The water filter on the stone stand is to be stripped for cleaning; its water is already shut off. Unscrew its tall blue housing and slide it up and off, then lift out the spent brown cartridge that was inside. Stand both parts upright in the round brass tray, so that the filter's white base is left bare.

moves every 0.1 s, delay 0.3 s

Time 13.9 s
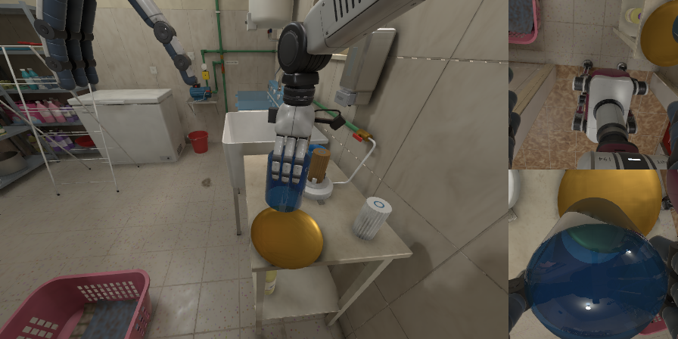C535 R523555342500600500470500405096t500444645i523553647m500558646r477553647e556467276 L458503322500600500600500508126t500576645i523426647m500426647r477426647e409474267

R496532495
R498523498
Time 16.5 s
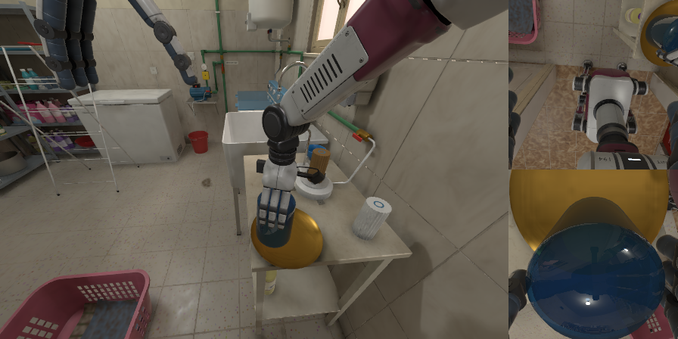C535 R516583334500600500470500405111t500436645i523561647m500565646r477560647e550473284 L458503322500600500600500508126t500576645i523426647m500426647r477426647e409474267

R503463503500505500500
R505468506500509500500t500505500i500497499m500496500r500496500
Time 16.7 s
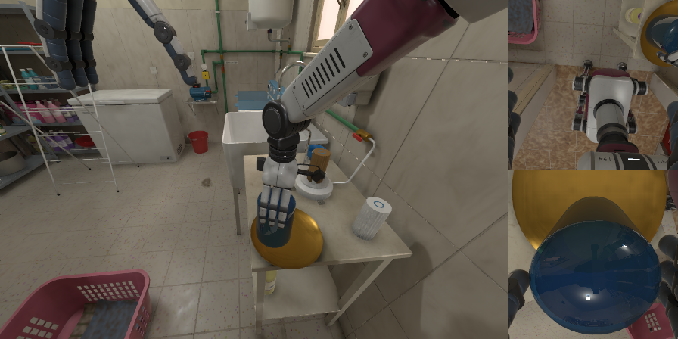C535 R516581334500600500470500405112t500435645i523562647m500564646r477563647e550472282 L458503322500600500600500508126t500576645i523426647m500426647r477426647e409474267

R510476512499514500500t500512500i500490499m500488500r500488500
R515483518499519500500i500489500m500488500r500488500
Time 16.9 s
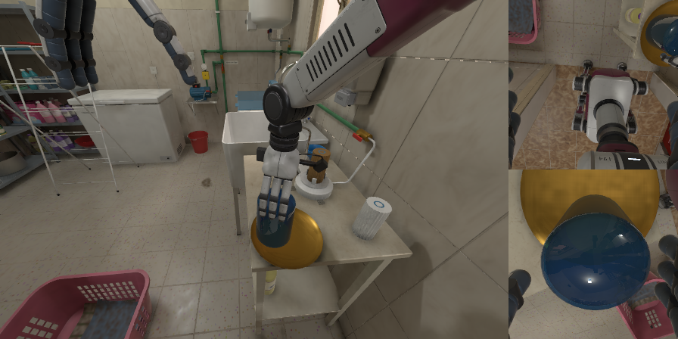C535 R516573334500600500469500405111t500435645i523563647m500564646r477563647e551469279 L458503322500600500600500508126t500576645i523426647m500426647r477426647e409474267

R522490524500527500500t500509500i500489500m500488500r500488500
R526494529500534499500t500506500i500495500m500495500r500495500
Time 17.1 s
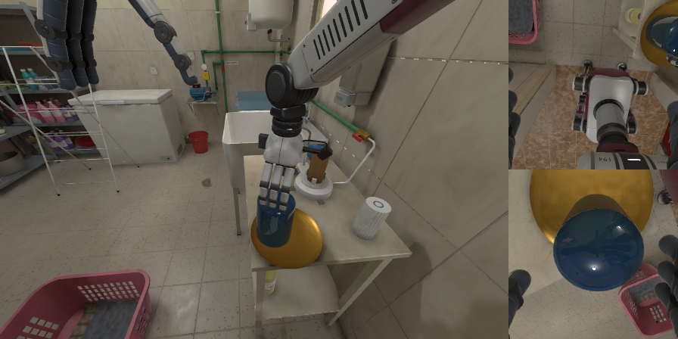C535 R517566336500600501463500407109t500436645i523562647m500563646r477563646e552467276 L458503322500600500600500508126t500576645i523426647m500426647r477426647e409474267

R529497533500538499500t500505500i500496500m500496500r500496500
R530498535500540500500t500497500
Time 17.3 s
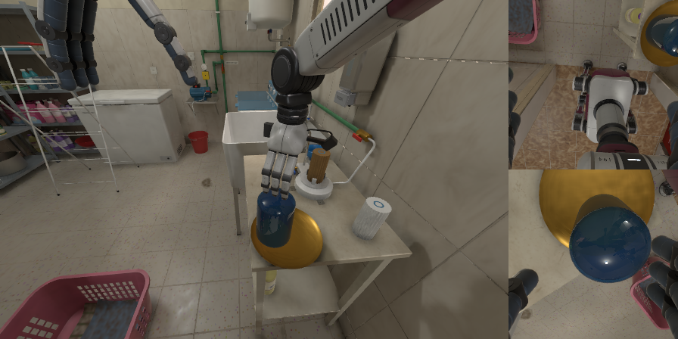C535 R521562339499600500451499413093t500443645i523554646m500554646r477554646e553467276 L458504322500600500600500508126t500576645i523426647m500426647r477426647e409474267

R530497535500541500500t500508501i500491500m500492500r500492500
R530497534501542499500t500504500i500499500m500499500r500499500
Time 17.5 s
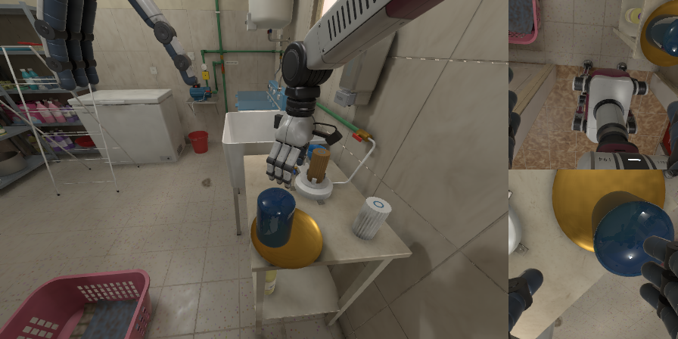C535 R526560345500600500430500428085t500447645i523549647m500549646r477549646e552469278 L458503322500600500600500508126t500576645i523426647m500426647r477426647e409474267

R530497534501542499500t500511500i500495500m500496500r500496500
R530498535500541500500t500501499i500503500m500503500r500503500
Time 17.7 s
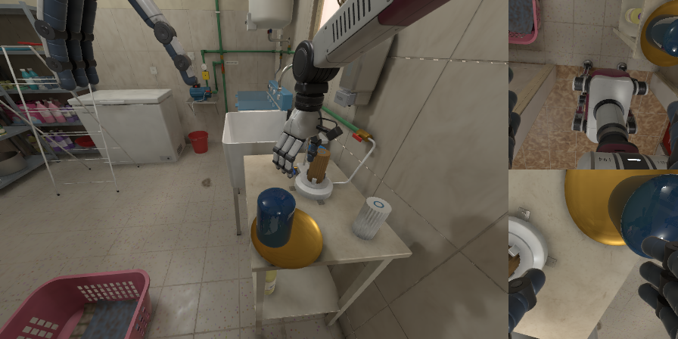C535 R533560353499600499412499452082t500448645i523548647m500548646r477548646e552471282 L458503322500600500600500508126t500576645i523426647m500426647r477426647e409474267

R532498536500540500500
R532498536501538499500
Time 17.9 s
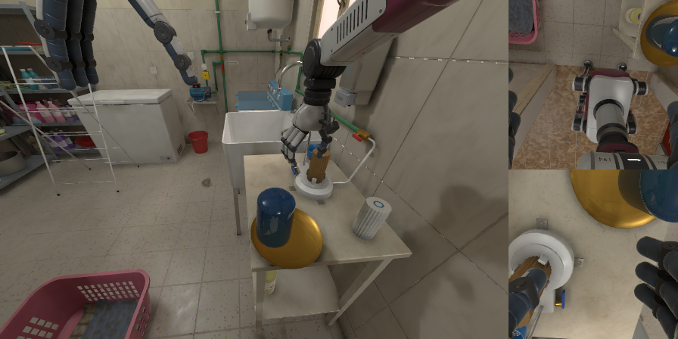C535 R539559360500600500402500482076t500451646i523544647m500544646r477544646e551475286 L458503322500600500600500508126t500576645i523426647m500426647r477426647e409474267

R529499534501530499500t500498500
R526502530501520500500
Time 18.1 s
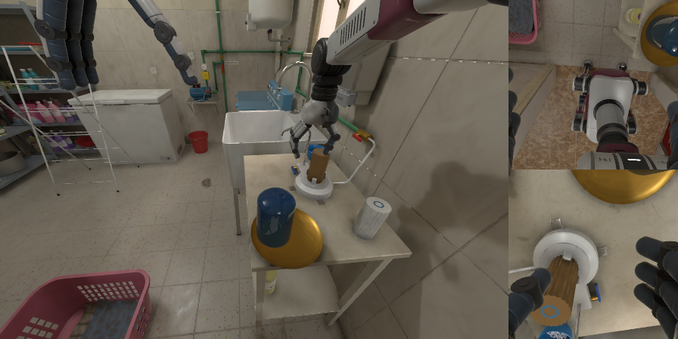C535 R544558366500600500400500505073t500454645i523544647m500544646r477544646e552480291 L458503322500600500600500508126t500576645i523426647m500426647r477426647e409474267

R521510524501511500500
R516516517500505500500
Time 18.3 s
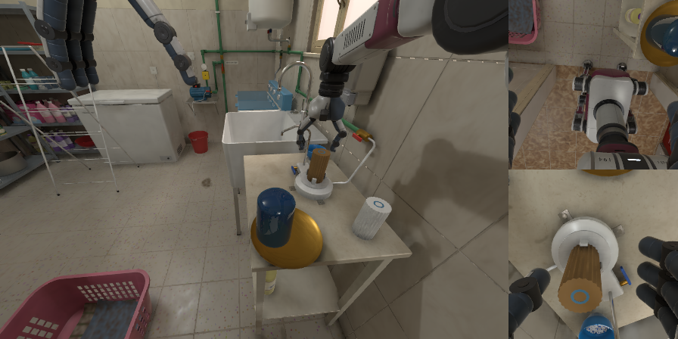C535 R551558373500600499406500534076t500453645i523546647m500546647r477546647e553486297 L458503322500600500600500508126t500576645i523426647m500426647r477426647e409474267

R509518510
R504516505
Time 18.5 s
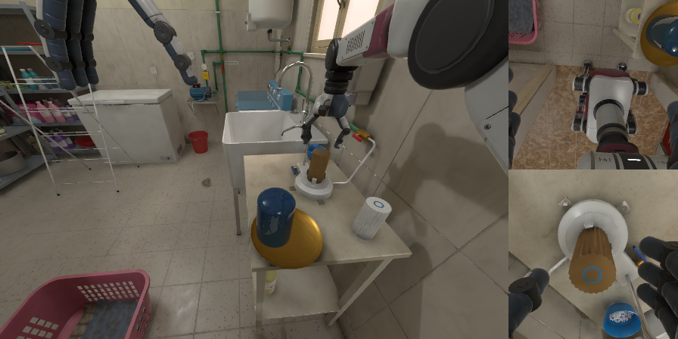C535 R559558382500600500417500555077t500452645i523547647m500547646r477547646e556494303 L458503322500600500600500508126t500576645i523426647m500426647r477426647e409474267

R501510501
hold
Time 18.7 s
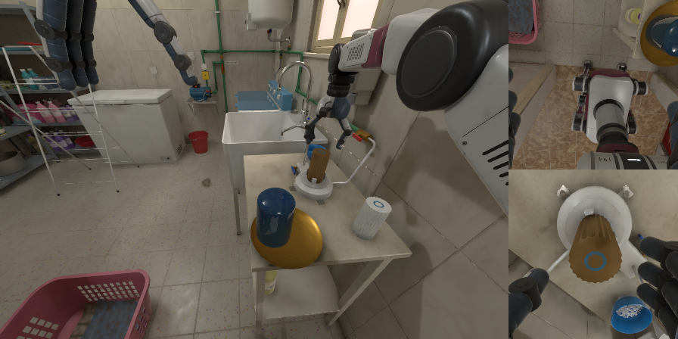C535 R562561386500600499419500559078t500451645i523547647m500547646r477547646e559500307 L458503322500600500600500508126t500576645i523426647m500426647r477426647e409474267

hold
hold
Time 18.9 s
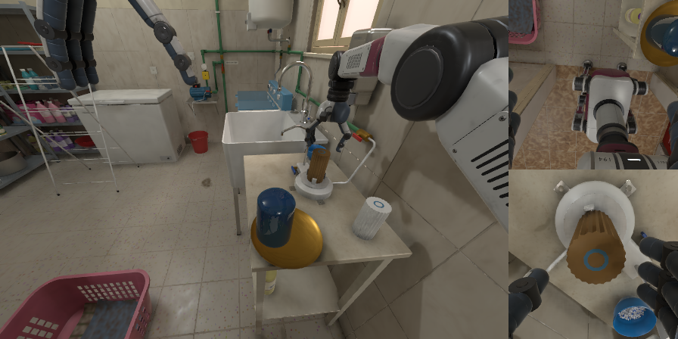C535 R564565387500600499419500559078t500451645i523547647m500547646r477547646e559502308 L458503322500600500600500508126t500576645i523426647m500426647r477426647e409474267

R500507501
R500514501t500501500m500499500r500499500
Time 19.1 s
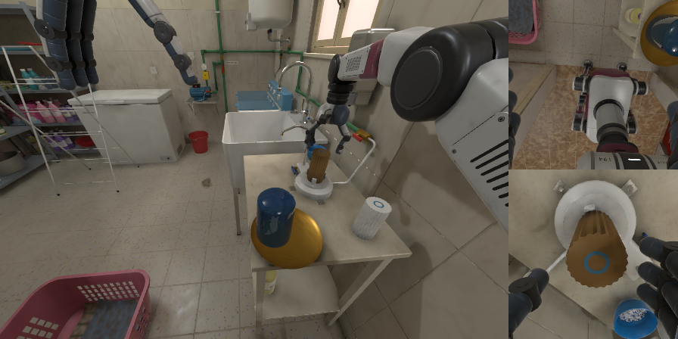C535 R564566387500600499419500559078t500451645i523547647m500547646r477547646e559502308 L458503322500600500600500508126t500576645i523426647m500426647r477426647e409474267

R500521500t500506500i500497500m500497500r500497500
R500524500t500504500m500496500r500496500
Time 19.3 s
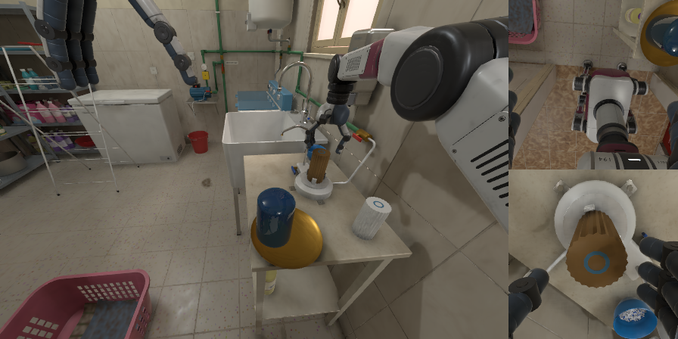C535 R564566387500600500419500559078t500451645i523547647m500547646r477547646e559502308 L458503322500600500600500508126t500576645i523426647m500426647r477426647e409474267

R500522500t500504500i500495500m500496500r500495500
R500517500t500503500i500497500r500497500
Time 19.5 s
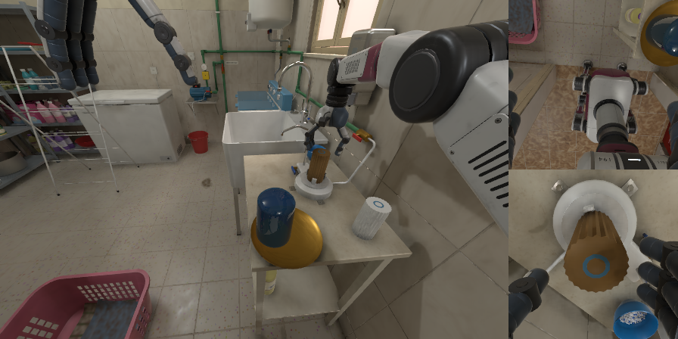C535 R564569387500600500419500559078t500451645i523547647m500547646r477547646e559503308 L458503322500600500600500508126t500576645i523426647m500426647r477426647e409474267

R500509500t500512499i500493500m500493500r500493500
Rt500504500i500498500m500498500r500498500
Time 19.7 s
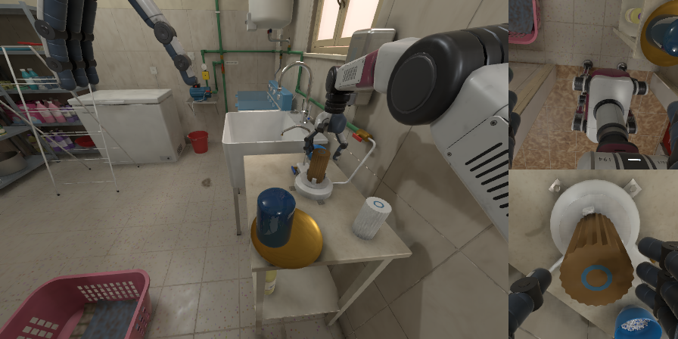C535 R564574387500600500419500559072t500455645i523545647m500545646r477545646e559504309 L458503322500600500600500508126t500576645i523426647m500426647r477426647e409474267

Rt500498500i500501500m500501500r500501500
Rt500503500i500496500m500496500r500496500
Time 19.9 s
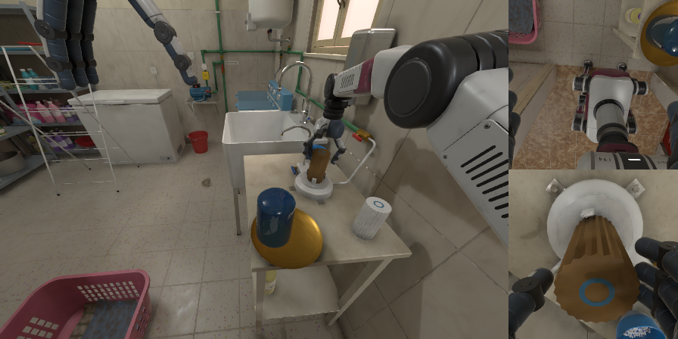C535 R564577387500600499419500559070t500456645i523543647m500543646r477543646e559505309 L458503322500600500600500508126t500576645i523426647m500426647r477426647e409474267

Rt500505500i500488500m500488500r500489500
Rt500507500i500492500m500493500r500493500
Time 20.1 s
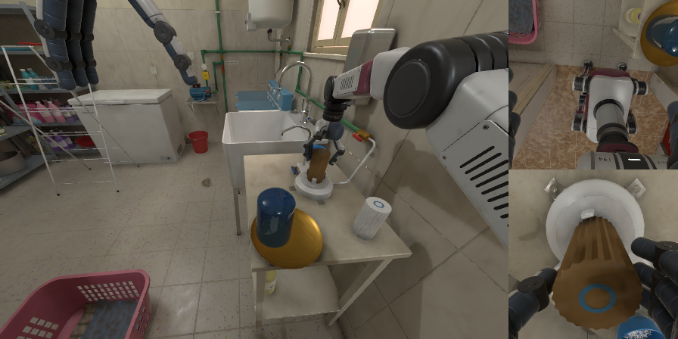C535 R564579387500600500419500559062t500461645i523540647m500540646r477540646e559505309 L458503322500600500600500508126t500576645i523426647m500426647r477426647e409474267

Rt500507499i500498500m500497500r500498500
Rt500516497i500497499m500494499r500496499
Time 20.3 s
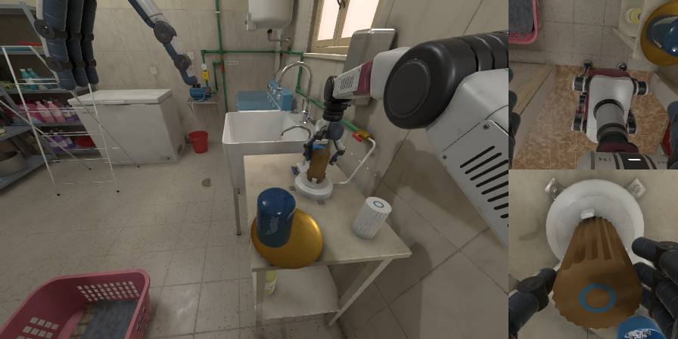C535 R564578387500600500419500559063t500460645i523540647m500540647r477540647e559505309 L458503322500600500600500508126t500576645i523426647m500426647r477426647e409474267

Rt500523494i500492498m500488498r500491498
Rt500522494i500491498m500486497
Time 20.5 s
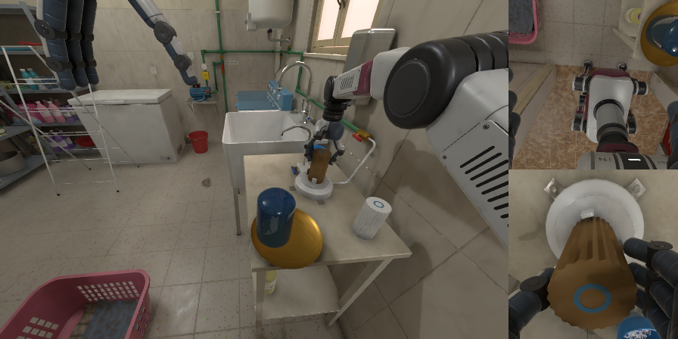C535 R564579387500600500419500559054t500463645i523532647m500535647r477533647e559505309 L458503322500600500600500508126t500576645i523426647m500426647r477426647e409474267

Rt500522493i500488497m500478495r500490498
Ri500488498m500478496
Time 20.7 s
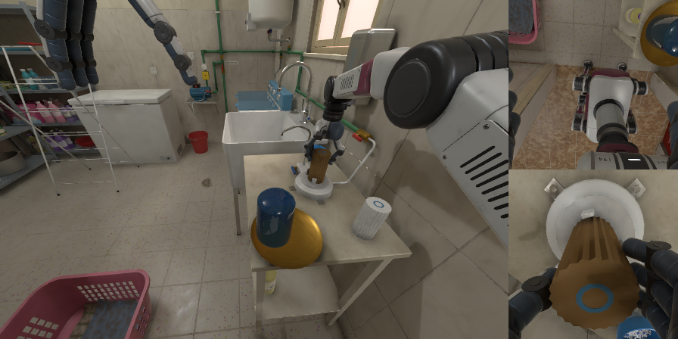C535 R564578387500600500419500559054t500464645i523533647m500536647r477533647e559505309 L458503322500600500600500508126t500576645i523426647m500426647r477426647e409474267

hold
Rt500522493
hold
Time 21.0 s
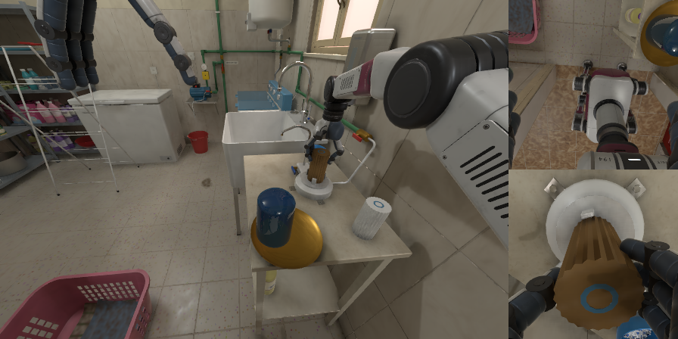C535 R564579387500600500419500559051t500468644i523530646m500537647r477529646e559505309 L458503322500600500600500508126t500576645i523426647m500426647r477426647e409474267

Re504499499
Re512499499
Re518500500
Re519501499
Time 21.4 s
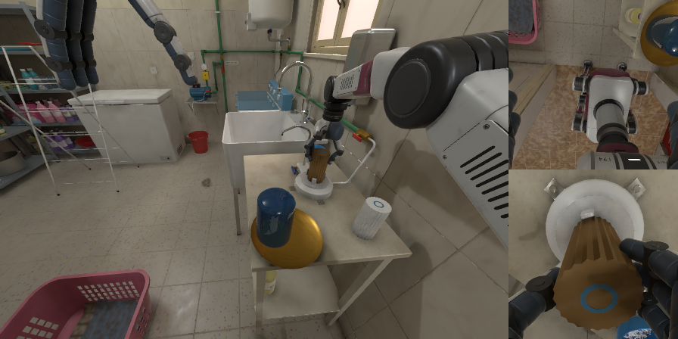C535 R564579387500600500419500559051t500468644i523530646m500537647r477528646e559505309 L458503322500600500600500508126t500576645i523426647m500426647r477426647e409474267

Re519503500
Re519504499
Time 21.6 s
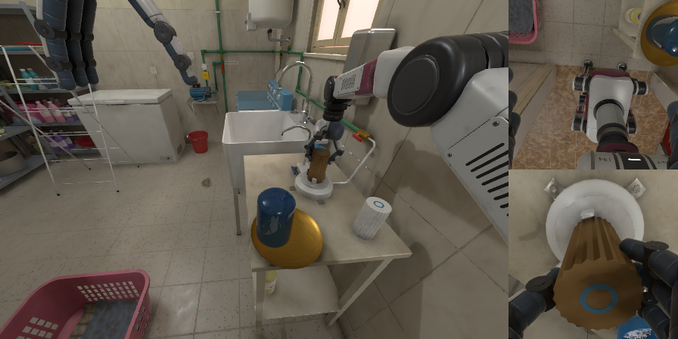C535 R564579387500600500419500559051t500468644i523530646m500537647r477528646e561505309 L458503322500600500600500508126t500576645i523426647m500426647r477426647e409474267

Re519506500
Re518507500
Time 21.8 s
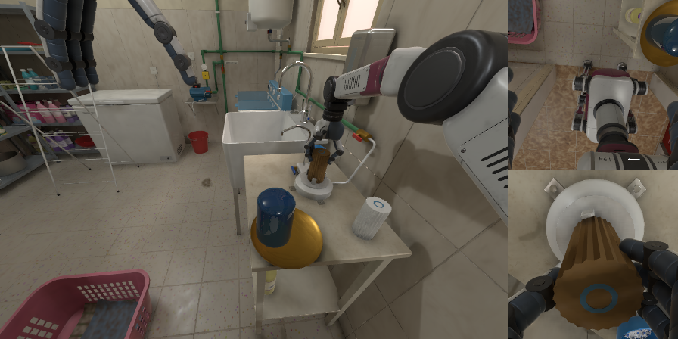C535 R564578387500600500419500559051t500468644i523530646m500537647r477528646e565505309 L458503322500600500600500508126t500576645i523426647m500426647r477426647e409474267

Re516508500
Re516510500
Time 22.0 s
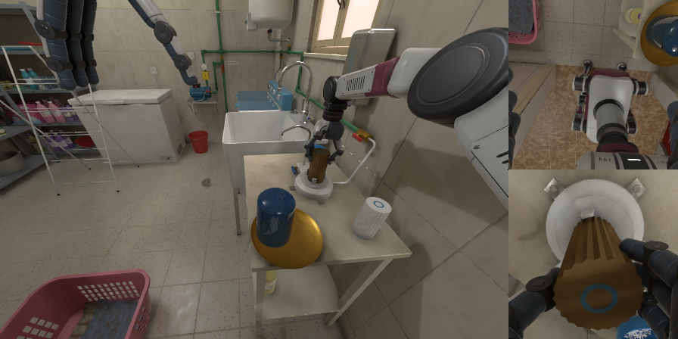C535 R564578387500600500419500559051t500468644i523530646m500537647r477528646e570506309 L458503322500600500600500508126t500576645i523426647m500426647r477426647e409474267

Re517513501
R500501500e515513500
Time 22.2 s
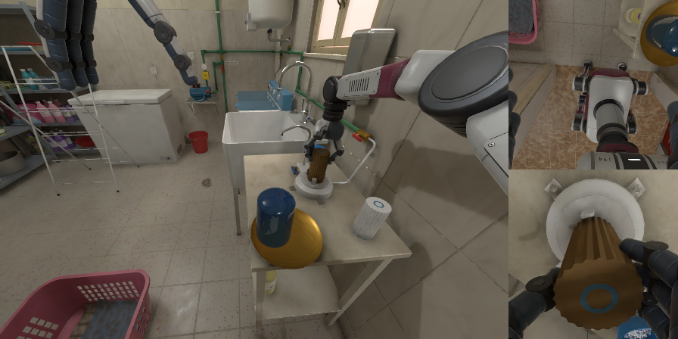C535 R564578387500600500419500559051t500468644i523530646m500537647r477528646e573507309 L458503322500600500600500508126t500576645i523426647m500426647r477426647e409474267

Re513514501
Re512515502
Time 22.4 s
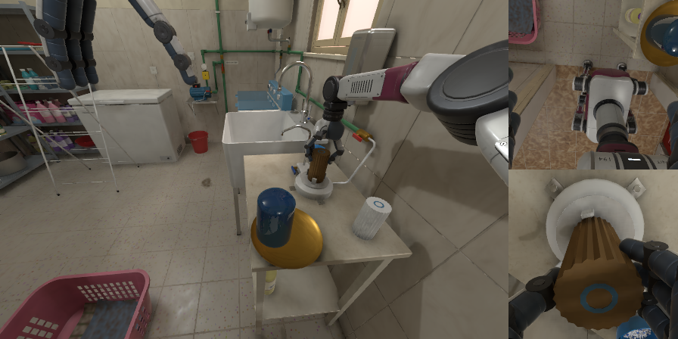C535 R563578387500600500419500559051t500468644i523530646m500537647r477528646e577510309 L458503322500600500600500508126t500576645i523426647m500426647r477426647e409474267

Re511516502
R500498500e508513501
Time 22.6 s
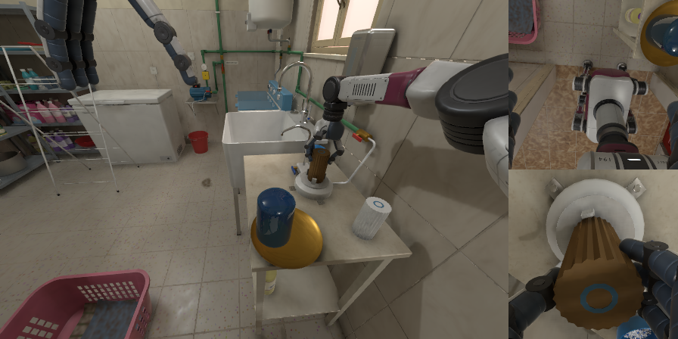C535 R564579387500600500419500559051t500468644i523530646m500537647r477528646e580512310 L458503322500600500600500508126t500576645i523426647m500426647r477426647e409474267

R500492500e503505500
R500483500e498496499
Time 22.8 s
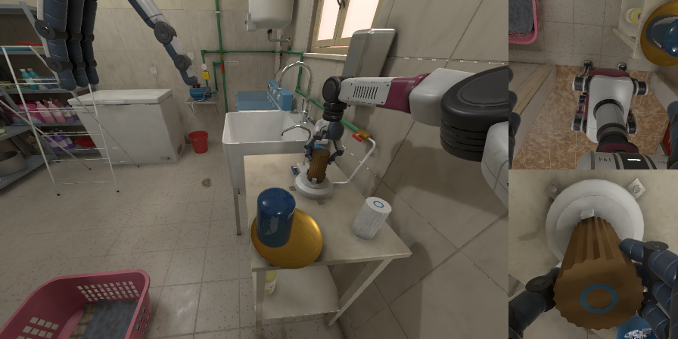C535 R563579387500600500419500559051t500468644i523530646m500537647r477528646e583516310 L458503322500600500600500508126t500576645i523426647m500426647r477426647e409474267

R499473500e494490498
R498469498e494487497
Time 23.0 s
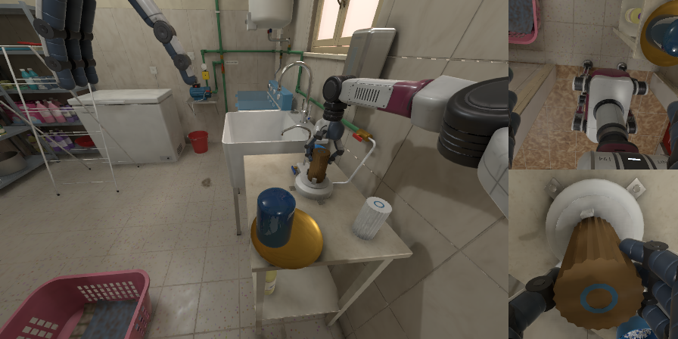C535 R564578387500600500419500559051t500468644i523530646m500537647r477528646e585519310 L458503322500600500600500508126t500576645i523426647m500426647r477426647e409474266

R497472491500501500500e504485493
R495479482500504500500
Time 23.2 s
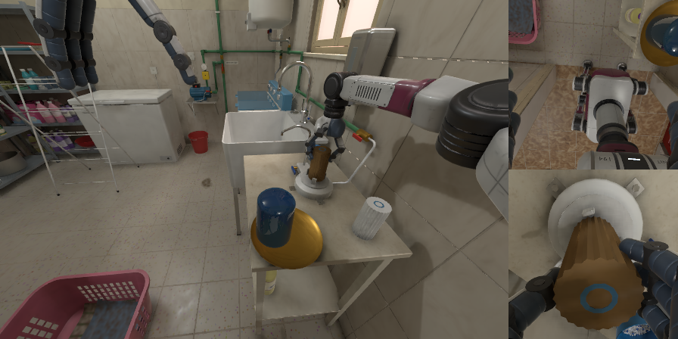C535 R564575387500600500419500559051t500468644i523530646m500537647r477528646e584518310 L458503322500600500600500508126t500576645i523426647m500426647r477426647e409474267

R491490471500511500500
R487497462500520500500
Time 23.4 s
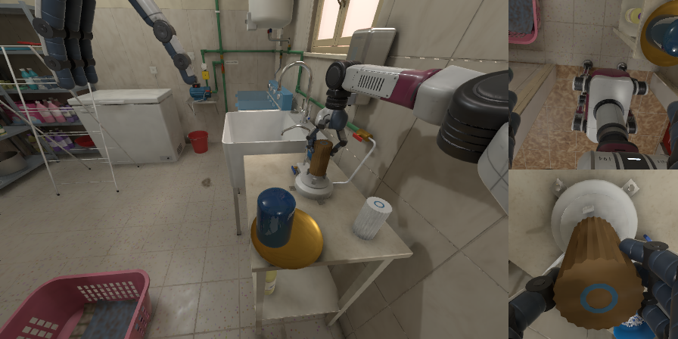C535 R563568387500600500419500559051t500468644i523530646m500537647r477528646e583515310 L458503322500600500600500508126t500576645i523426647m500426647r477426647e409474266

R485499454499528500500
R484499451499533500500e527485479
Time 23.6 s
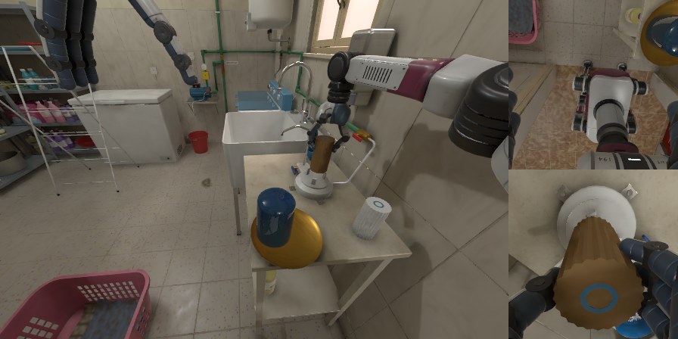C535 R563564385500600500420500560051t500468644i523530646m500537647r477528646e586512308 L458503322500600500600500508126t500576645i523426647m500426647r477426647e409474267

R483500451499534501500e524488480
R483500451499533501500
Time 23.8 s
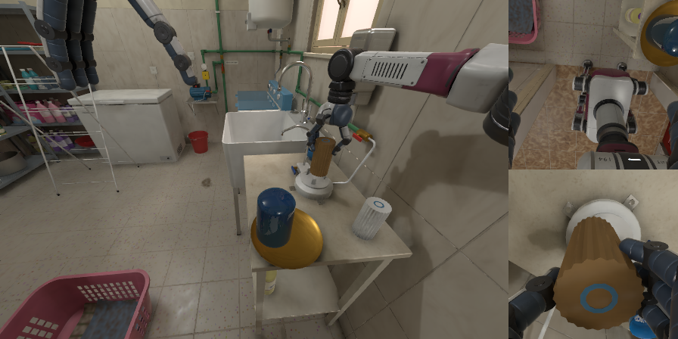C535 R559563375500600501430500571051t500468644i523530646m500537647r477528646e593507303 L458503322500600500600500508126t500576645i523426647m500426647r477426647e409474267

R484499452499530501500
R484501455499524501500
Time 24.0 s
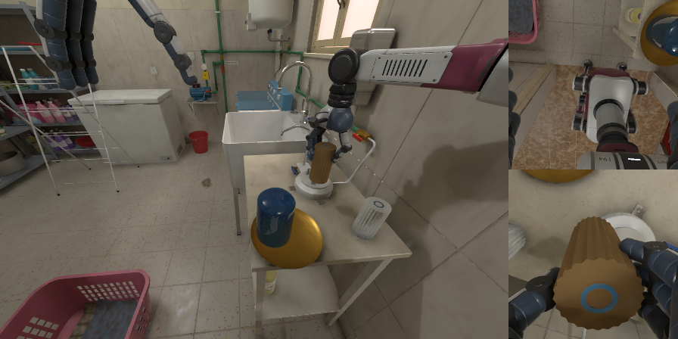C535 R556563365501600501449500586051t500468644i523530646m500537647r477528646e599504298 L458503322500600500600500508126t500576645i523426647m500426647r477426647e409474267

R486504462499513501500e509494489
R488508467499505500500e506497493
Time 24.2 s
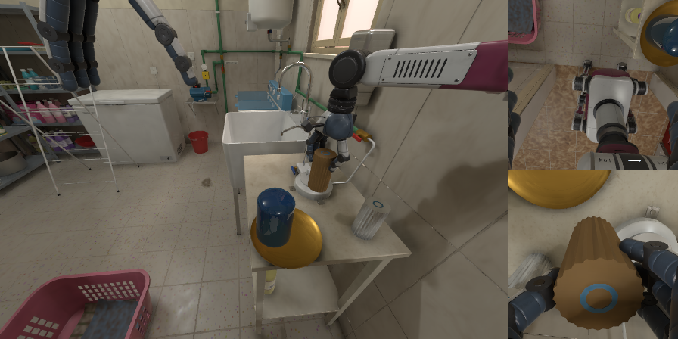C535 R552563355500600501471499596051t500468644i523530646m500537647r477528646e603501294 L458504322500600500600500508126t500576645i523426647m500426647r477426647e409474267

R489512473e504499496
R490516479e502502500
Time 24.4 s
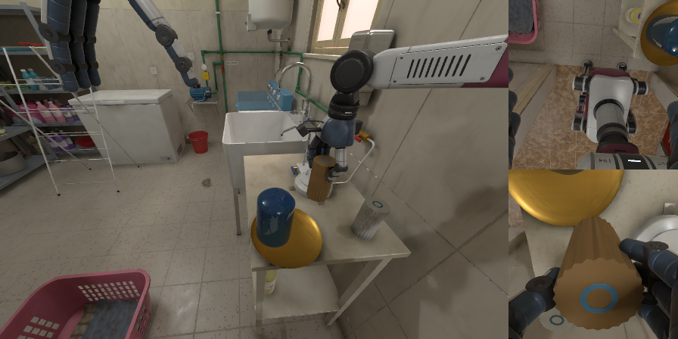C535 R549563346500600501489499599051t500468644i523530646m500537647r477528646e606498290 L458504322500600500600500508126t500576645i523426647m500426647r477426647e409474267

R491521484
R492526489
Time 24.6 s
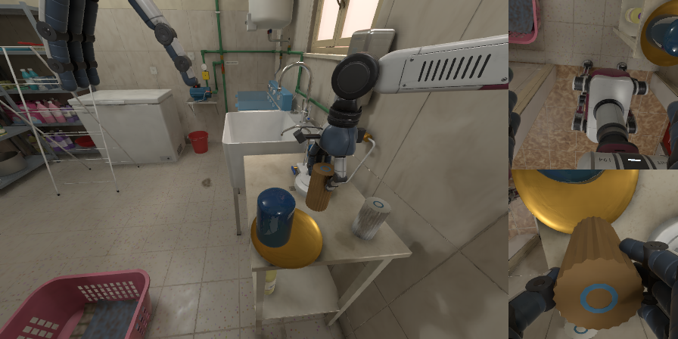C535 R546565338500600501493499600051t500468644i523530646m500537647r477528646e608497288 L458504322500600500600500508126t500576645i523426647m500426647r477426647e409474267

R493529493
R494530496
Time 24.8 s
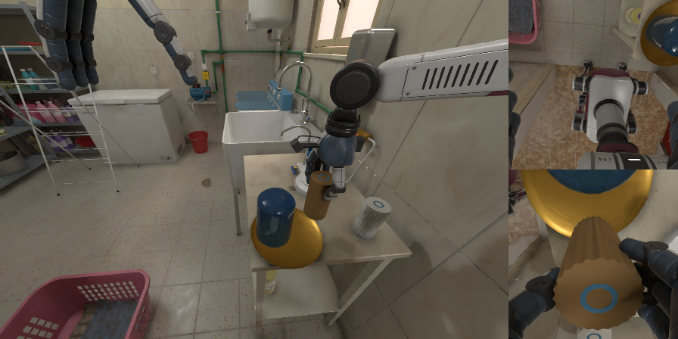C535 R544568333501600501494499600051t500468644i523530646m500537647r477528646e608497288 L458503322500600500600500508126t500576645i523426647m500426647r477426647e409474267

R495525499
R497517500e498509507
